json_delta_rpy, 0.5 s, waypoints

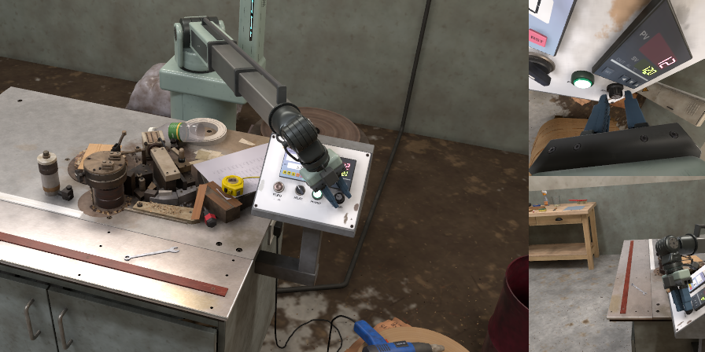R 890 683 996, -22 49 -84, -57 63 52, 29. Camera 2164 794 1912, -80 -19 -57, -27 96 6

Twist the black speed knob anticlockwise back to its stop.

{"arm": {"position": {"x": 0.3, "y": -1.6, "z": 0.3}, "rotation": {"roll": -21.5, "pitch": -4.9, "yaw": -24.1}}}
